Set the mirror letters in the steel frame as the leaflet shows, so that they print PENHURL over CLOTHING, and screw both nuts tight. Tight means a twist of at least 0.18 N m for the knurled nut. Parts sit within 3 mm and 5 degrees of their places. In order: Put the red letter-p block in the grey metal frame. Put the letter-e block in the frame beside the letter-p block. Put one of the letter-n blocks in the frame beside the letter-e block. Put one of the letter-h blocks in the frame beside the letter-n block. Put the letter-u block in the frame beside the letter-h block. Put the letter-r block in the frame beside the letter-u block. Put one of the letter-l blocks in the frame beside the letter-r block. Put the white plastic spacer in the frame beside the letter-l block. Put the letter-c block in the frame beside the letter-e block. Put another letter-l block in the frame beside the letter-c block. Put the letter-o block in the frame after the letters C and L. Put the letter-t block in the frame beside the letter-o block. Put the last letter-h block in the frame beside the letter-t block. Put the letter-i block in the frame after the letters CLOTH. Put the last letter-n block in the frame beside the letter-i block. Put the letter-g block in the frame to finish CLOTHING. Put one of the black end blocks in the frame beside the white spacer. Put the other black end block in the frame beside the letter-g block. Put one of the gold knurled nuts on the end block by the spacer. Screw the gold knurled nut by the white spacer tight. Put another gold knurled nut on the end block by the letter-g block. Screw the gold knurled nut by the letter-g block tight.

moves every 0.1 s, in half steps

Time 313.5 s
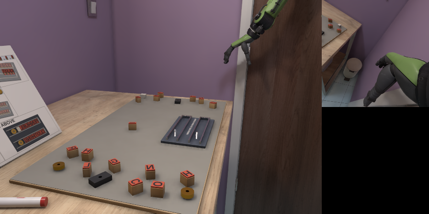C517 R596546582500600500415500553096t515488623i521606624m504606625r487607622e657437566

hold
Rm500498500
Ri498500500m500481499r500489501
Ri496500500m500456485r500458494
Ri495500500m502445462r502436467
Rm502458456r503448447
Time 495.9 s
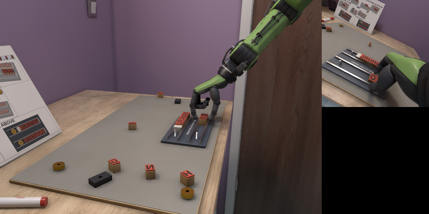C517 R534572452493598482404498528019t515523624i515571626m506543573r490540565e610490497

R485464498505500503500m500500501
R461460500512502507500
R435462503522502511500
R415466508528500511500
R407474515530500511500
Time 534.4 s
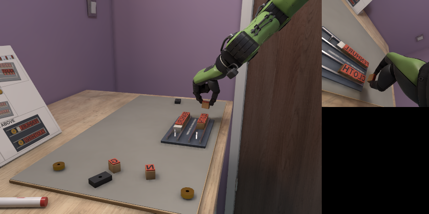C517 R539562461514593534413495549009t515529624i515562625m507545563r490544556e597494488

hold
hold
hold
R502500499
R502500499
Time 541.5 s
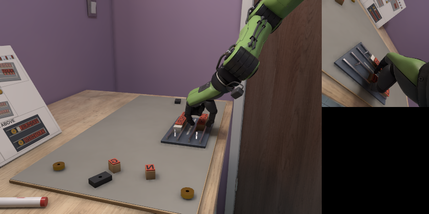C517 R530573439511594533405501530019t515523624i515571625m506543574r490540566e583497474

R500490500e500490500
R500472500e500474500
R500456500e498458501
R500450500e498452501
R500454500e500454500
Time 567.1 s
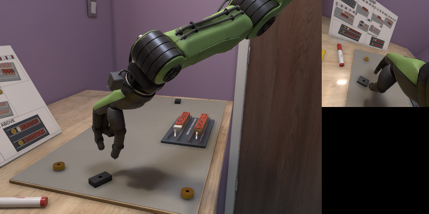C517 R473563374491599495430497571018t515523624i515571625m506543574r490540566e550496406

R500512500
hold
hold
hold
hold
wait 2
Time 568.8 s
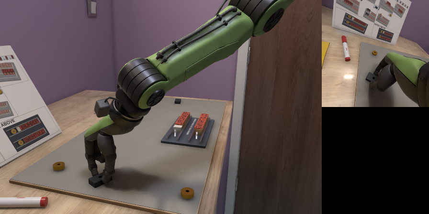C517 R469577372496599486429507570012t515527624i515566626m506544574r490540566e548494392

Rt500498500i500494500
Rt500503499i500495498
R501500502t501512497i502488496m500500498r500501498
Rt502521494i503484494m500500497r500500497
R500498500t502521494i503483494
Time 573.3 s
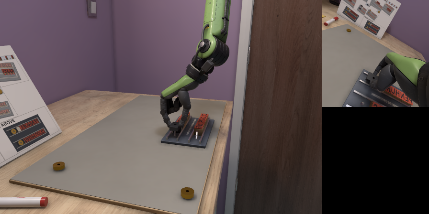C517 R510569428503599488405507531009t516529624i516563625m506545563r490543556e549455457

R500508500
R500508500
R500506500
hold
hold
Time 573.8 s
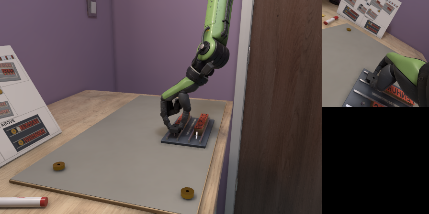C517 R510571428503599487405507530009t516529624i516563625m506545563r490543556e552458458

hold
R500504500
R500508500498500501500
R500510500
R500510500
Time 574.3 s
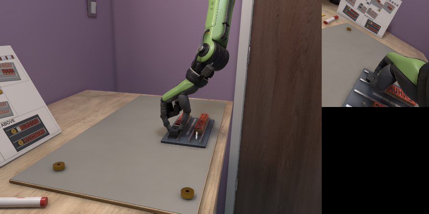C517 R510572428503599487405507531009t516529624i516563625m506545563r490543556e553460459

R500508500
hold
hold
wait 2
R502502499t502510497i501491497
Rt500501500i500500501
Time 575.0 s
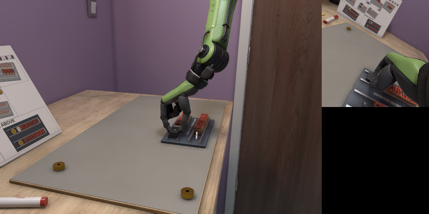C517 R510573428503599487405507530010t516529624i516563625m506545563r490543556e555462459

Rt500499500i500502500
R500502500t500498500i500503500
Rt500497500i500504500
Rt500495500i500505500m500499503r500499502
Rt499497500i499506500m500499507r500499505
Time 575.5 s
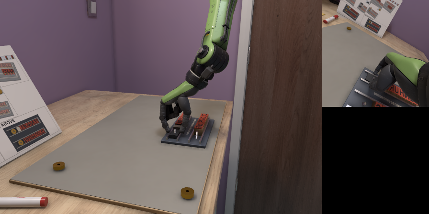C517 R510573428503599486405507530016t516525624i516567626m506545564r490542556e555462459

Ri499503500m500498507r500497506
Rm500500506r500498506
Rm500500502r500499505
R500494500m500500502r500501504
R500482500502500499500m500500502
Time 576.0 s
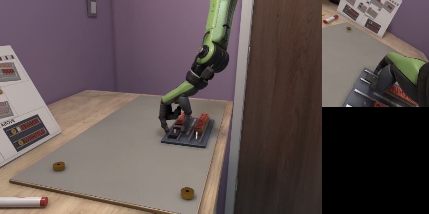C517 R510573428503599487405507530019t515523624i515571626m506543571r490540565e555462459

R490470494504496501500r500500501
R475458484507490502500m500500502
R452458474507482504500
R422464471507472504500
R409474485506466500500m500501501
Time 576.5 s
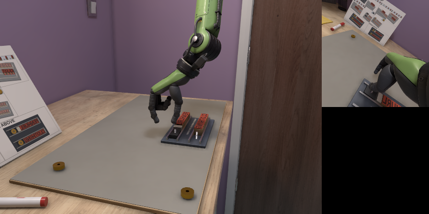C517 R500564423502600492402503519018t515523624i515571626m506543574r490540566e542450451

R414484511505466497500
R440490524503476495500
R471494516
hold
R502500499501500502500
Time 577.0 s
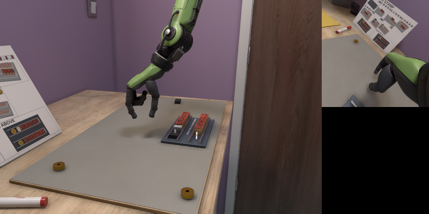C517 R488561426506600495400506502019t515523624i515571626m506544574r490540566e538447446

hold
hold
R500500500
hold
hold
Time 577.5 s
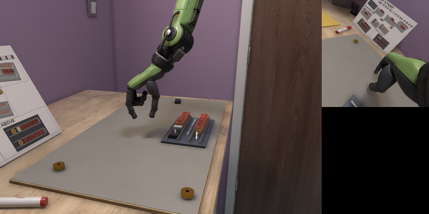C517 R488562426505600495400505502019t515523624i515571626m506544574r490540566e539448447

hold
hold
R496500507499496498500
R490500517501494496500
R484498531501490496500
R480496543502484493500
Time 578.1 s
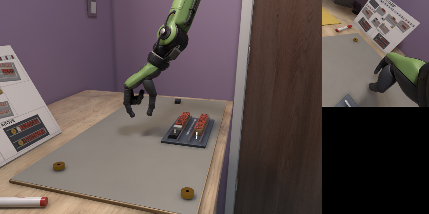C517 R485562430508600496400508496019t515523624i515571626m506544574r490540566e539448447

R478494558502480491500
R481488569501478489500
R483484575497480490500
R485478574494482493500
R487476576491486496500
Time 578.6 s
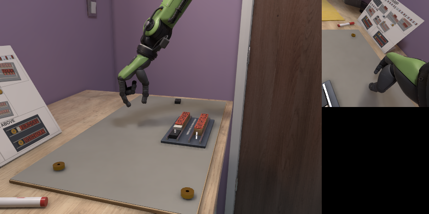C517 R481557448516599497404515478019t515523624i515571626m506544574r490540566e542451451

R489472573490488501500
R494476564490490503500
R498480548493492504500
R501488527495494503500
hold
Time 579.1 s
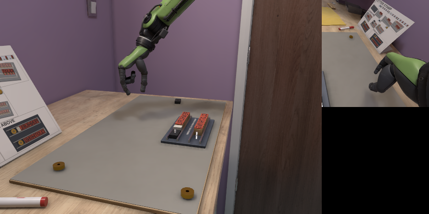C517 R480553461515598491405511470019t515523624i515571626m506544574r490540566e547457454

hold
hold
hold
hold
R500500500 B500500492
B500500477
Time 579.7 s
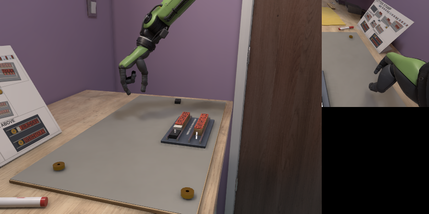C517 R480553463515599491405511472019t515523624i515571626m506544574r490540566e547458454

R501500502 B500500459
R502500506 B500500444
R504500507500502500500 B500500434
B500500428
B500500427
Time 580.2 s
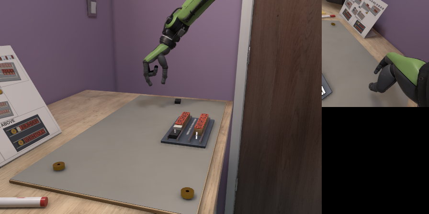C517 R499553499512599488401512494019t515523624i515571626m506544574r490540566e561457474

B500500431
B500500439
B500500452
B500500466
R497498497 B500500484
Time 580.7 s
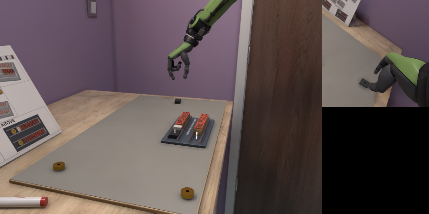C517 R520553525510598486401511511019t515523624i515571626m506544574r490540566e579458491

R497498495
R495498495
R499500496
hold
hold
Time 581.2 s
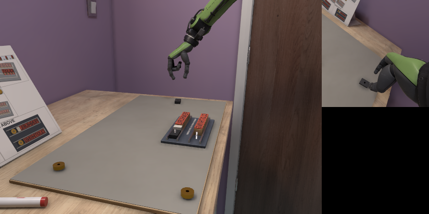C517 R520553524510599486401512511019t515523624i515571626m506544574r490540566e579457491

hold
hold
hold
R500508500e500508500
R500522500e500524500
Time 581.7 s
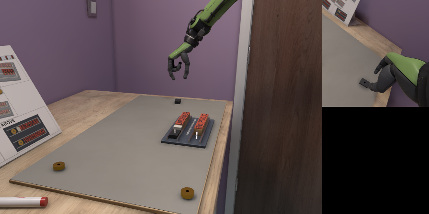C517 R520554524510599486401512511019t515523624i515571626m506544574r490540566e579458491

R500540500e500538500
R500548500e500546500
R498548501e500548500
R498538501e498540501
R500522500e498524501
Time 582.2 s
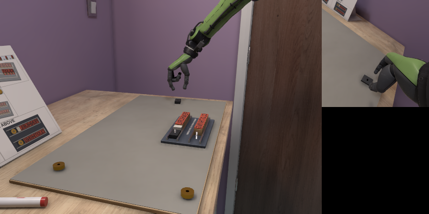C517 R519565524510599486401512511019t515523624i515571626m506544574r490540566e579469491

hold
hold
hold
hold
R499502498
R498512492502502501500
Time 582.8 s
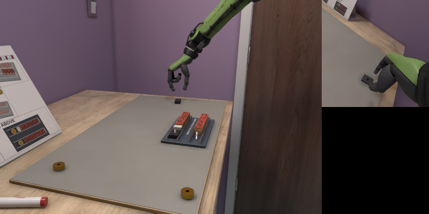C517 R520565524510599486401512511019t515523624i515571626m506544574r490540566e579470491

R497522488507506502500
R496528486507506504500
R497530490508504506500
R498528494506502509500
R501528498506500509500t500504500i500494500
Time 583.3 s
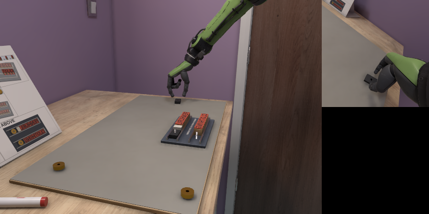C517 R519572522505599491401506516019t515523624i515571626m506544574r490540566e581473491

R502528499506500509500t500505500
R501526498504500507500t500505500i500493500
R499516498502500506500t500504500i500493500
R500508500t500501500i500498499
Rt500507498i501492497m500500499
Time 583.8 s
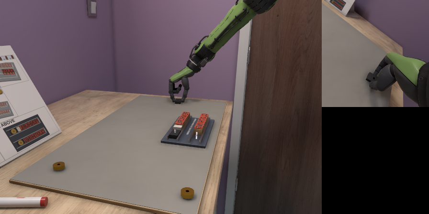C517 R519577522499600494401500516011t515527625i515563626m506544574r490540566e584480489

Rt501515496i502486495m500500497r500500497
Rt502520493i504480493
Rm500500497r500500497
R500498500t502520494i503481493m500500497r500500497
R500488500499500496500m500500497
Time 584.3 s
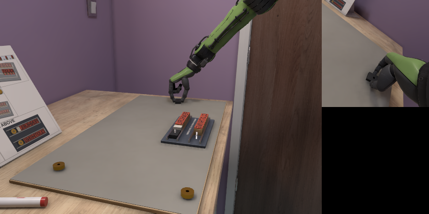C517 R519577522499600494401500516009t515529624i517562625m506544571r490540562e584480489

R498476501496500493500t502519494m500500497r500500497
R494458500493498488500
R488444493488498485500m500500497r500501497
R466444468483504484500
R445454440482512486500
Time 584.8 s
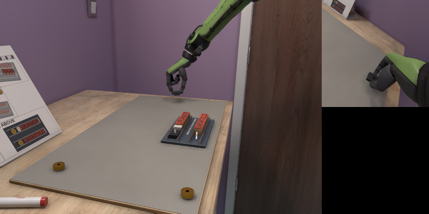C517 R517568521508599488402510515009t515529624i516562625m506544567r490541558e577468491

R431466421483518490500m500500497r500501498
R429476413486522493500
R433488410491524498500
R436494407497522503500m500501499r499502499
R443500401500518508500
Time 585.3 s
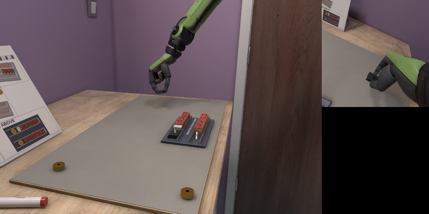C517 R499561497509596474407518532009t515529624i516562625m507544563r490542556e563457485

R454502396505510511500
R469504390508502514500
R486502386508496514500
R506500383508490514500
R523496386510484514500
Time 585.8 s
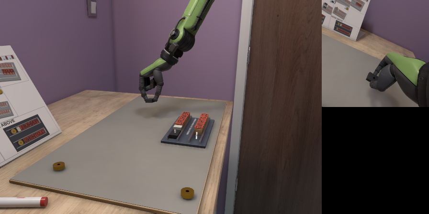C517 R492562469498598480406505534009t515529624i516562625m507545563r489544555e555453479

R540494392512482513500
R550492400512482513500
R557492412511488511500
R558494424511492510500
R557498435508498508500
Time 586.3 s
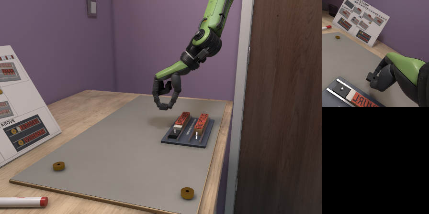C517 R504560445489599490403492521009t515529624i516562625m507545563r489544555e564461485

R556502439508504506500
R558508437506510500500
R558512431505512495500
R555514427501510489500
R550514431501506487500
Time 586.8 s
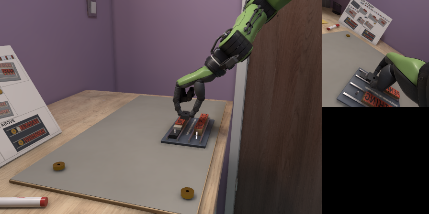C517 R519562428490599496404492528009t515529624i516562625m507545563r489544555e585492483

R535522453499502488500
R521530478497500490500
R510530497t503520494
R502520501
R501510502
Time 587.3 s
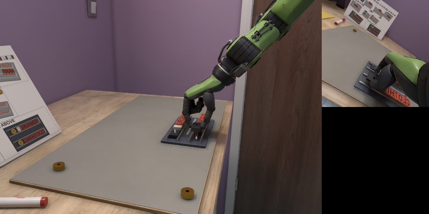C517 R525568422497600495404499529009t516529624i516562625m507545563r489544555e592503477

R500502500500502500500
hold
hold
hold
R502502501500498500500
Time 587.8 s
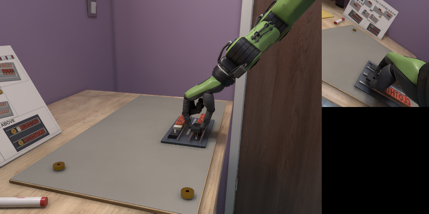C517 R525569422497600495405499530009t516529624i516562625m507545563r489544555e593503476

R505502503
R503502503500498500500
hold
R500506500
R500508500
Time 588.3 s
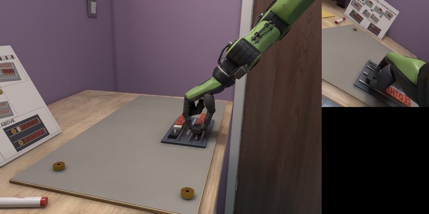C517 R525570423498600495404499529009t516529624i516562625m507545563r489544555e593503477

R500510500499500498500
R500508500
R500506500
hold
hold
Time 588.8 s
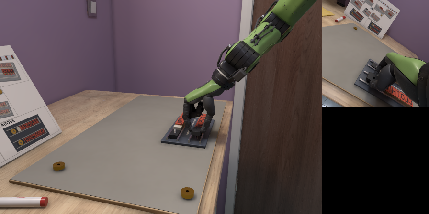C517 R525571423498600495404500529009t516529624i516562625m507545563r489544555e594504476

hold
R500504500
R500508500
R500510500
R502508499500500500500
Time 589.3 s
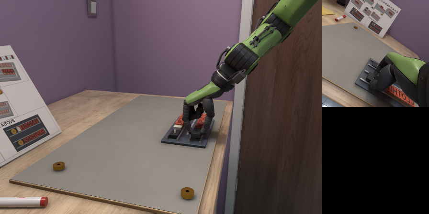C517 R525573423499600494404500528009t516529624i516562625m507545563r489544555e594504476

hold
R500504500500500500500
hold
hold
Rt501515496i502486496
